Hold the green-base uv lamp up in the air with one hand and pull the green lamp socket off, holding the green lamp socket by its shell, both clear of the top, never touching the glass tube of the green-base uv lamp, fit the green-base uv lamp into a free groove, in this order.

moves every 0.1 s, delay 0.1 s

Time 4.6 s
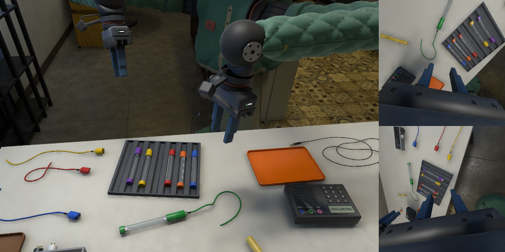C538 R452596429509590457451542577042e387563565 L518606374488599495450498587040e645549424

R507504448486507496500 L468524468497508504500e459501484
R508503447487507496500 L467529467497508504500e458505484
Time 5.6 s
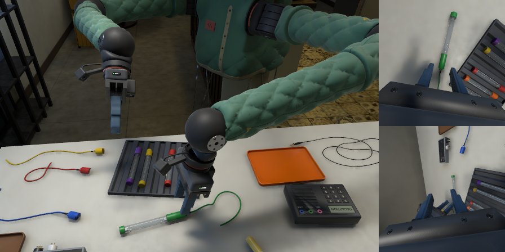C538 R459602371504559419478579557042e408580533 L496639352476597493470500595040e622560413

R503500469490505497500
R502499479492504498500
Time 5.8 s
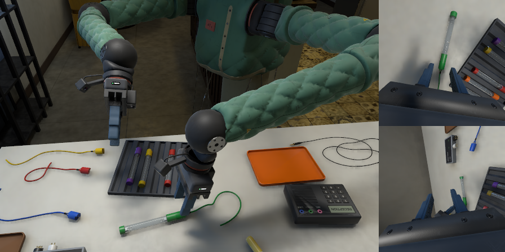C538 R459602363502553415482584552042e412583528 L496639352476597492470500596040e622560413

R501499491
R501499498
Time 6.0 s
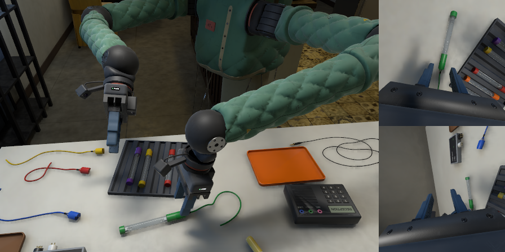C538 R459602361501550414484585550042e413584528 L496639352476597492470500595040e622560413

R501497501499500500500 L499498502
hold
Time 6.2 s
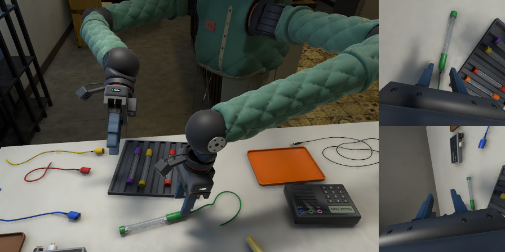C538 R460602360501550413484586549042e414584527 L496639352476597492470500595040e622560413

L500498501
hold
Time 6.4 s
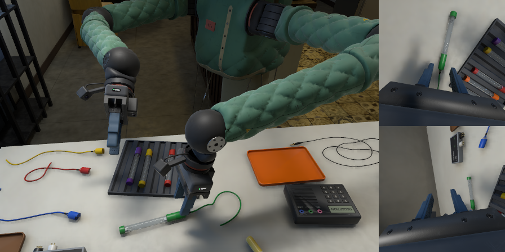C538 R460602360501550413484586549042e414584527 L496639352476597492470500595040e622560412

hold
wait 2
R500496503 L500496503
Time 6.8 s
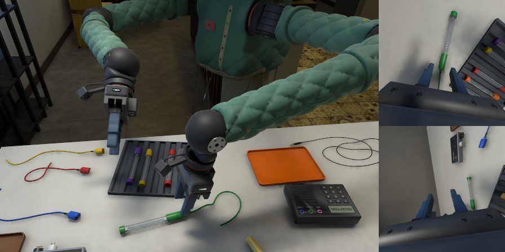C538 R460602360501550413484586549042e414584527 L496639352476597492470500595040e622560413

L500496504
R500497503
